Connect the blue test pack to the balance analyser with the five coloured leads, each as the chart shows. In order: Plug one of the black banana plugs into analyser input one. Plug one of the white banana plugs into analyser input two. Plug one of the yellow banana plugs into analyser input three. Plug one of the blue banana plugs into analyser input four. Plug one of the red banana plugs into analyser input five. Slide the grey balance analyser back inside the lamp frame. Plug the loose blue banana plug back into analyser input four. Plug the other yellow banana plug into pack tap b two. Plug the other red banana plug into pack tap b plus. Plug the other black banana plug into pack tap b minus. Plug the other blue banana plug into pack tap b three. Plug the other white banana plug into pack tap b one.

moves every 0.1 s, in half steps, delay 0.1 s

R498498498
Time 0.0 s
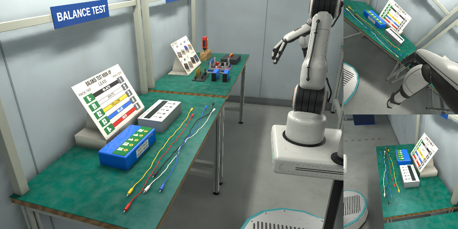C525 R657608636500600501404500528137t521485675i530648677m506649678r482650673l460647646e643531542

Ri499500500m500498500
Ri497500500m500473498r500485502l500497502
Ri494500500m501437479r501441491l502469509
Ri493500499m502423446r502417458l509424494
Rm503446439r503430425l510414454
Rm502478457r502469435l506446436
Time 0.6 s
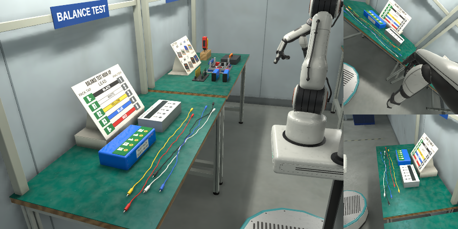C525 R657608636500600501404500528100t521484675i522644678m508567627r484562629l468569637e643531542

Rm501495484l501487452
Rm500499491r501500491l499502479
Rm500500494r501500497l501500495
Rl501500497 B501496500
Rl501500497 B504486500
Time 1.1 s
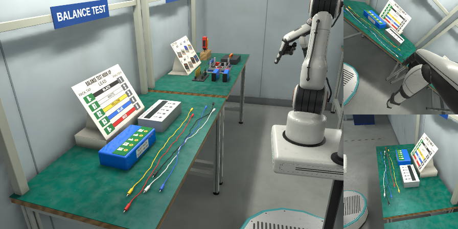C525 R657608636500600501404500528097t521484675i522643678m509562606r486557594l469554588e643531542

B507473500
B511461500
R499502504 B513451500
B515444500
Rl501501500 B516441500
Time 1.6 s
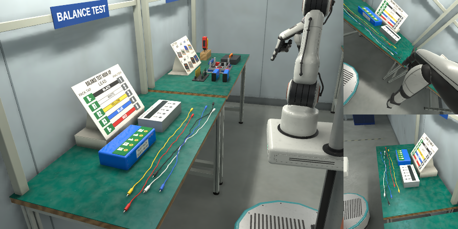C525 R658608659500600501404500528097t521484675i522643678m509562606r486557594l469555585e643531565

B515443500
B514446500
B513453500
B510463500
B507474500
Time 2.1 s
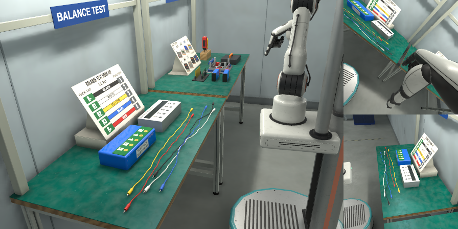C525 R658608688500600500404500528097t521484675i522643678m509562606r486557594l470556585e643531593

B503487500
hold
hold
hold
hold
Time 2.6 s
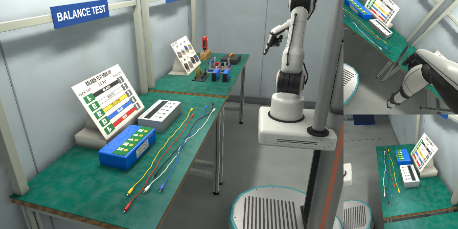C525 R658608691500600501404500528097t521484675i522643678m509562606r486557594l470556585e644531596

hold
hold
R485506496490506500500t500501500i499500500
R473514494480514499500t500507501i500495500
R465518494471518499500t500512501i500490500
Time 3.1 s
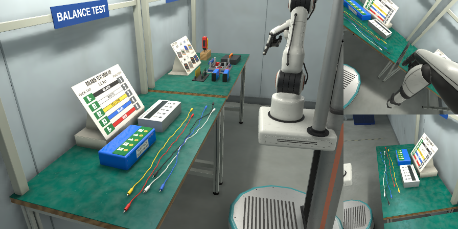C525 R656610690500600493405502532094t522487676i521641678m509562606r486557594l470556585e643531597

R460518490469520497500t500515501i500489500
R454520491467524495500t500513500i500490499
R450522490465526494500t500513500i500489500
R448522490464528490500t500513500i500489500
R444524491464532488500t500513500i500487500
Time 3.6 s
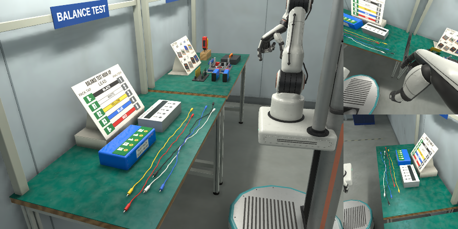C525 R644615686500592461416521550062t522509677i522622678m509562606r486557594l470556585e642532603

R440526491461534486500t500511500i500488495
R440526491463534484500t500509496i500488488
R440524491466536479500t500509490i502488480
R438526490468536477500t501510482i502490484
R438528492470538475500t501506487i502490491
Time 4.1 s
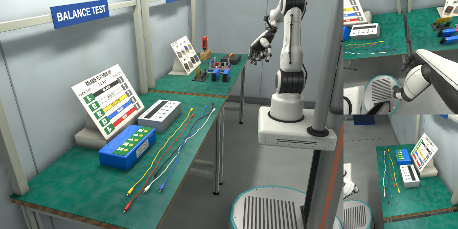C525 R627622683496573432441553561033t522527666i523600658m509562606r486557594l470556585e638534610

R438530494471538472500t500503491i501490498
R438530494475538472500t501507494i501489500
R438530494477536469500t501511495i500495500
R440532493478538467500t502510498i501496500
R440536493482538464500t501507500
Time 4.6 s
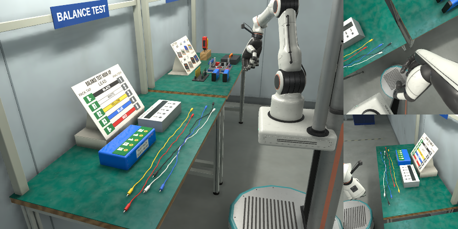C525 R610630681486556418483580558015t524539655i525589657m509562606r486557594l470556585e632537616

R442538493486538464500t500507500
R442538495490538463500t500501498i500496498m500500499r500500499l500500499
R444540495494538461500t500499500i499499500m500501500r499500500l500499500
R446540494496538460500t500502500m500500501
R450542494500538462500t501505499i501495499m500500499r500501499l500500499
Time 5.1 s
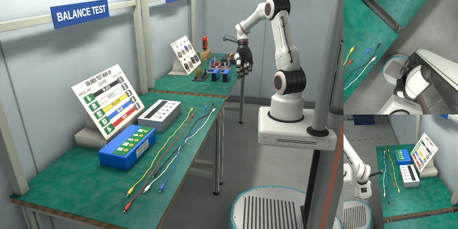C525 R594641680476554419532583546011t524543655i525587657m509562605r486557594l470555585e624540620

R451542496504538461500t500502500i500499500m500500501r500501500l500501500
R453544495506536461500t500501500i500501500
R453544495510536460500m500500501r500500501
R457542495514536459500l501500500
R459540497518536461500
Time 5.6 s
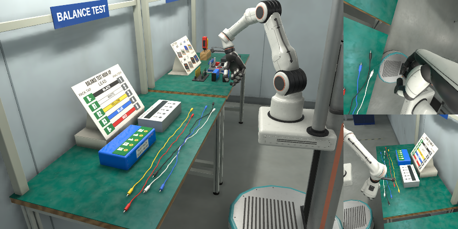C525 R581654680472569433573560532007t525546654i525587657m509562606r486557594l470556585e614543623

R461540498520536462500
R463540498523534466500
R463538498527532467500
R463536498529532467500
R465532498534532470500
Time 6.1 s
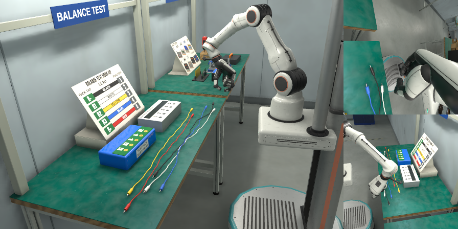C525 R571666681481589459596526513007t525546654i525587657m509562606r486557594l470556585e602548623

R467532497536532472500
R469528499537530476500
R467526499539528479500
R469524499538524482500
R471522499536522486500
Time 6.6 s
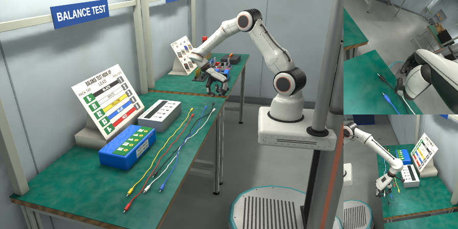C525 R563674684496600496600503491007t524546654i525587657m509562606r486557594l470556585e591552621

R476520500533518491500
R480520499529516491500
R484522503523512494500
R489524506518508497500
R497516505510504500500
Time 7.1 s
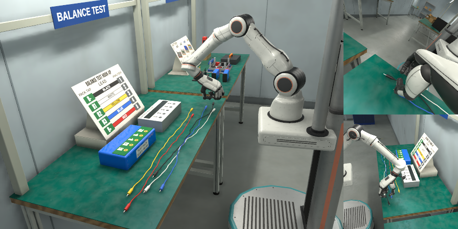C525 R558681686505598521597499477007t524546654i525587657m509562606r486557594l470556585e583558620

hold
hold
hold
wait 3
R504496497
hold
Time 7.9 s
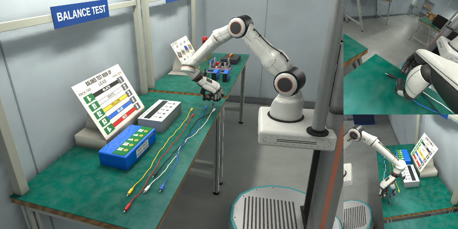C525 R558681686505597522597500477007t524546654i525587657m509562606r486557594l470556585e583558620

hold
hold
R510506513
R516516524500500498500
R516524524
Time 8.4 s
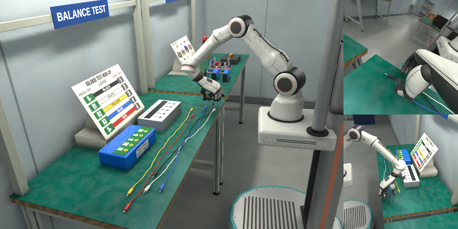C525 R559682688505597522597500477007t524546654i525587657m509562606r486557594l470556585e583559622

R510528515
R507524505
R502518500
R502508498
hold
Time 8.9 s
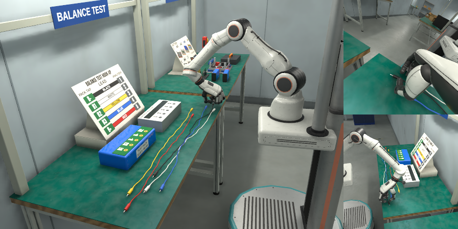C525 R561689691506597522597499477007t524546654i525587657m509562606r486557594l470556585e582563625

hold
hold
hold
R500504500
R502508500
R502510500
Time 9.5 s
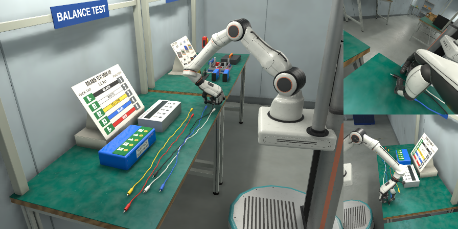C525 R561690691506597522597499477007t524546654i525587657m509562606r486557594l470556585e581563625

R502508498
R502508498
R502510498
R502498498
Rt500500502
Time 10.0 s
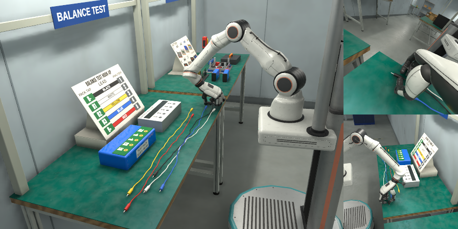C525 R561691691506597522597500477006t525547653i525587656m509562606r486557594l470556585e581564625

R502498500
Rt500500501
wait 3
R504502499500498502500
hold
hold
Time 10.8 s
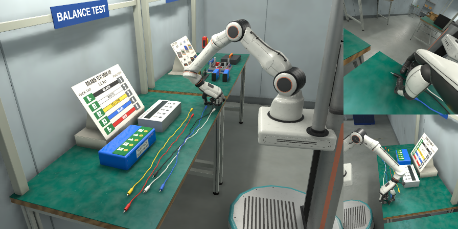C525 R561691691505597522598500478006t525547654i525587656m509562606r486557594l470556585e581563625

R502502500t500499501
Rt499499501
Rt500501500i500497500
Rt500504500i500495500
R502500498
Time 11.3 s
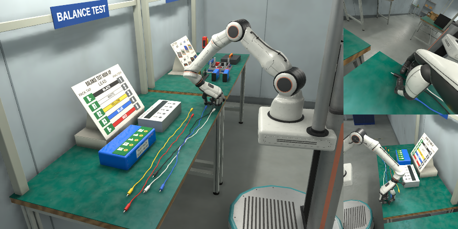C525 R561691691505597522598500478004t524548654i525585656m509562605r486557594l470556585e581563625

Ri501495500
Rt500502500i501495500
R502500500t500502500
Rt500498500i499500500
Rt500502499i500497498m500500499r500500499l500500499
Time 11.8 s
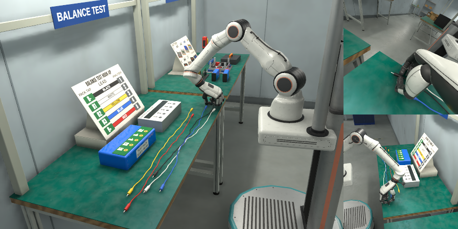C525 R561691691505597522598500478000t525551654i526580657m509561605r486557594l470556585e581563625

Rt501506497i501494496m500500495r500500496l500500496
Rt501509496i502491495l501500496
Rm500500495r500500496l501501496
Rt500509497i501492497m500500495r500500496l501501496
R502500498t501509497r500500496
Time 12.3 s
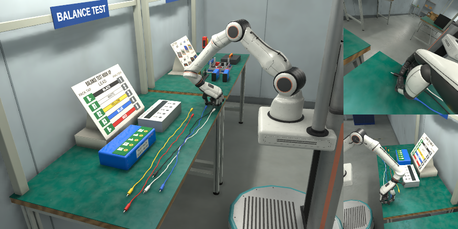C525 R561692691505597522598500478000t525552653i526578655m509562599r486557588l470557579e581563625

Rm500500496r500501496l500501497
Rm500500496r500501496l500501497
hold
Ri502491496m500500496r499501496l500501497
hold
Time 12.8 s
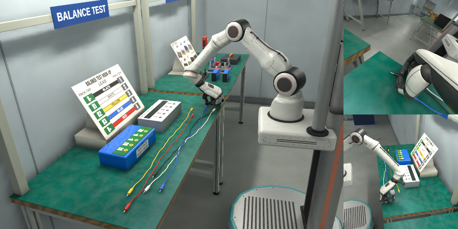C525 R561691691505597522598500478000t525553653i526578656m509562593r486558582l470558575e581563625

Rm500501497r499502497l500501498
hold
Rm500502498r500502499
hold
R502500500
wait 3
R500482500t502512494i502489494
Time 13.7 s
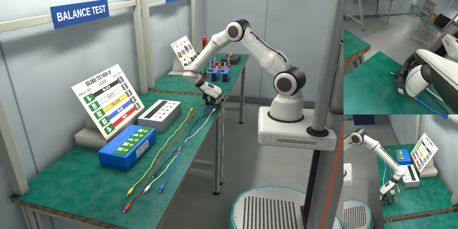C525 R561691691505597522598500478000t525552654i527578656m509564589r486560580l469559573e581563625

R498462498t502513494i502488494
R494444491496502503500t502514493i502487493
R492440475492502503500
R482448450485504508500
R471462424476508516500
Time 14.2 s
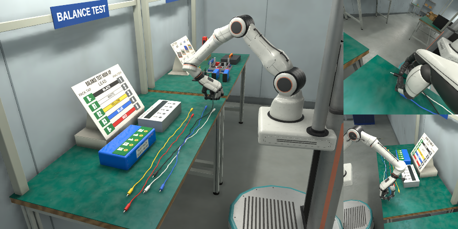C525 R558679685501599516597503476000t525553654i528577656m509564589r486560580l469559573e585556620

R465476408471510519500
R459488399469510521500
R453496396469510523500
R451496397468510525500
R447496397466512528500
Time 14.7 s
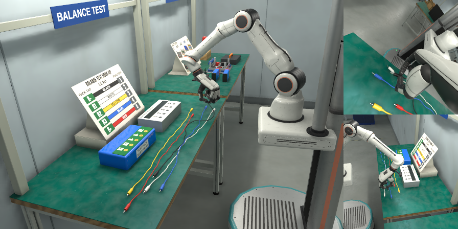C525 R545675657482598491593514466000t525553654i528577656m509564589r486560580l469559573e589550614

R445494397468512527500
R443492400468514527500
R439490400468514529500
R436484405468516529500
R435480409470518529500
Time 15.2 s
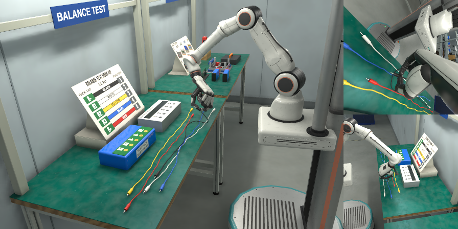C525 R527673629456585470582524449000t525553654i528577656m509564589r486560580l469559573e591546610

R431476412469522531500
R425472415469524531500
R423466423471528531500
R419460428469532533500
R421456440471534533500
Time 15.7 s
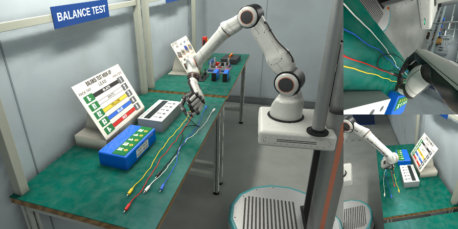C525 R504663607428560465560527425000t525553654i528577656m509564589r486560580l469559573e591544607

R419452452471538533500
R424450470473542531500
R431452485476546528500
R438456502478548526500
R446462515479548522500
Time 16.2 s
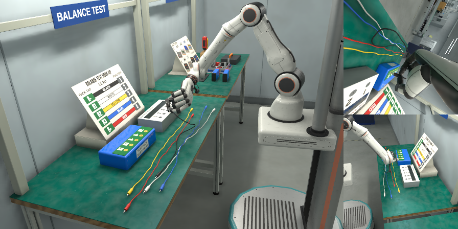C525 R482649601406533488519518403000t525553654i528577656m509564589r486560580l469559573e593542602

R460470527482546517500
R473478533486544514500
R482484539487542510500
R490492540489538508500t503515493i501488494
R498496537491534506500
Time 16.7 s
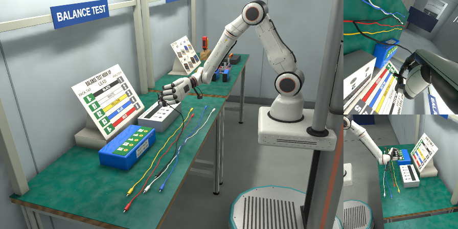C525 R474643612405523521479504402000t525553654i527577656m509564589r486560580l469559573e594540599

R501500532492530503500
R503500520496518501500
hold
R504500501t502512494i502489494r500501499l500500499
Rt501508497i501493497
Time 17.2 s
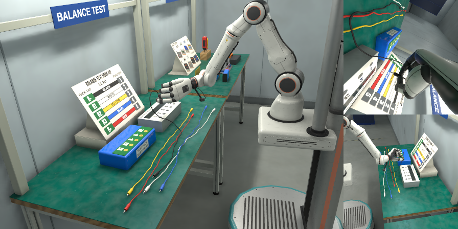C525 R474643617408523533466500406000t526553654i526578656m509564589r486561580l469559573e595540598

Rt501506498i500495498
Rt501506497
Ri501494497
hold
hold
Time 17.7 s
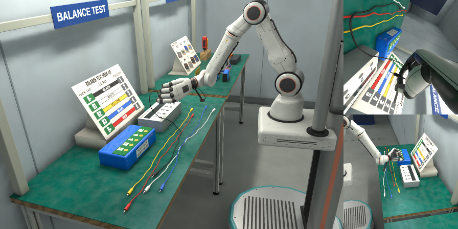C525 R474644617409523533466500406000t525553654i526578657m509564589r486561579l468559572e595540598

R500524502499500504500
R501552506497500507500
R501568506497502505500t501507497i501493496
R501562506497502505500
R502550502t501509496i501492495
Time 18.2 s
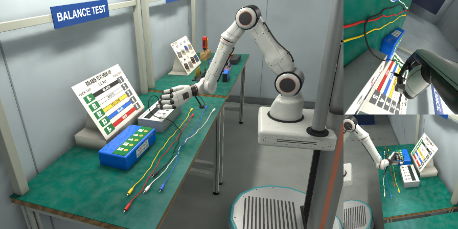C525 R473656618408520534465497406000t525553654i526578657m509564589r486561579l468559572e585548604

R504536501
R504520499t502510496i502491495
R504514499
R502508500i502490495
R502508500t501510495
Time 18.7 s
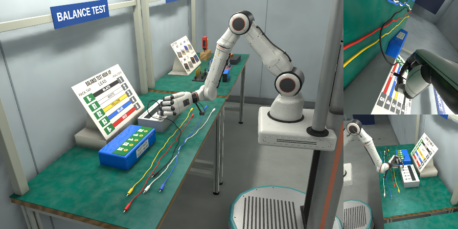C525 R474662619408520534465496406000t526553654i526578657m509564589r486561579l468559572e581552607

R502508500
R502508500
Rt502512495i502489494
Rt502513494i502487493
Rt503514493i503486492
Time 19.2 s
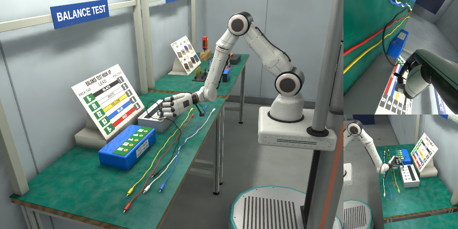C525 R474663619408520534465496406000t525553654i526578657m509564589r486561579l468559572e580553608

hold
R502502498
R501502496
R501502496
hold
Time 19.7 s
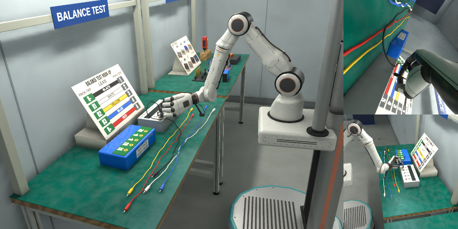C525 R474664618408520534465496406000t525553654i527578657m509564589r486561579l468559572e580553607

R502500498
R502500502
R505500505
hold
R502500500
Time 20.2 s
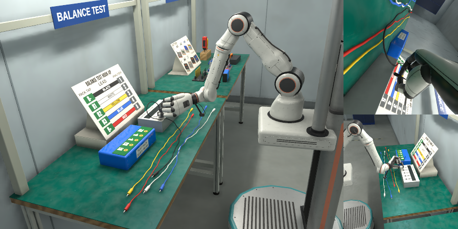C525 R474664619408520533465496406000t526553654i527578657m509564589r486561579l468559572e580553608

hold
hold
hold
R502504500t502516492i502485491
R502508500t502517491i502484490
R502508502t503517491
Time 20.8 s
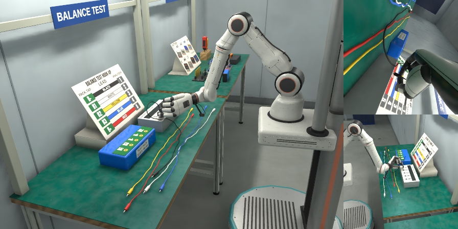C525 R474664619408520534465496406000t525553654i526578657m509564589r486561579l468559572e579553608

R502508502
R505514503
R509518505
R509520507
R509522509
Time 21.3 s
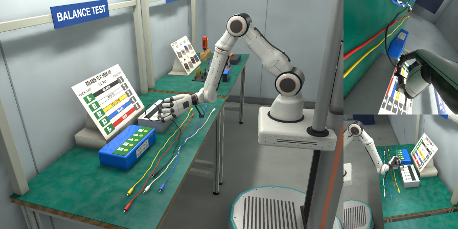C525 R473665618408519533465495406000t523555653i539578658m509564589r486561579l468559572e578555608

R509522507t504516493i491484490
R507522503
R506524501
hold
R507524503506498497500
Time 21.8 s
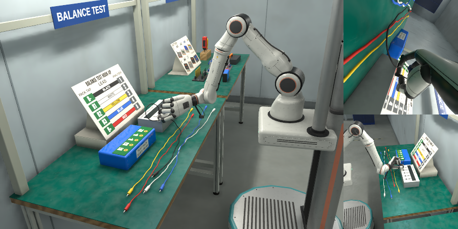C525 R473665618408520533465494407000t521555653i538578658m509564589r486561579l468559572e578555609

R507524505
hold
hold
R508510501t505514494i491485490m500500502r499500501l501500501
R506498497t505505497i490495494m500498507r499500504l501500504
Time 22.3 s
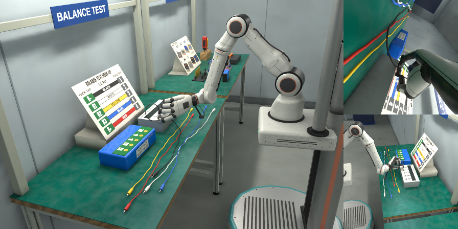C525 R474666618408520533465494406000t520555653i534578658m509564589r486561579l468559572e578555609

R504494497t505495501i492504498m500499508r500497511l501497509
R500490498t504492501i498509499m500498512r500496512l501497507
Rt502492501i498509500m500501507
Rm499502505r500499504l500500502
R502492502504500497500t501498500i500501500m499500503r500500502l500500502
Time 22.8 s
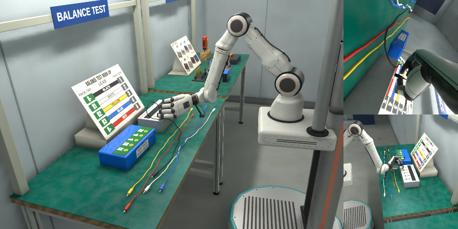C525 R474665618408520533466496406008t524546655i525588656m509563602r486557592l469556581e579554608

R502484502505500495500t500501500m500500502l501500502
R502478500507500493500t500501500m500499502l501500502
R502482500507500493500l501500502
hold
Rm500500501l500499501
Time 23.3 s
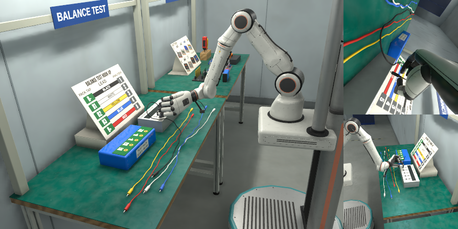C525 R474661618409523534466503406007t525546655i525588656m509562605r486557594l470556584e583549605

R502498500
hold
Rt500502500i500498500
Rt500505500i500496500
Ri500496500
Ri501495500
Rt500503500i501495500
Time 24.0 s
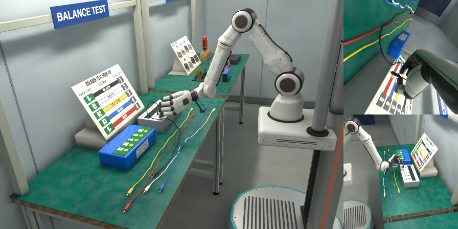C525 R474661618409523534465503406001t525551655i525584656m509562605r486557594l469555584e583549605

Ri501495500
Rt500503500i500495500
Rt500503500i500495500
Rt500504500i500495500
Rt500499500i500499500
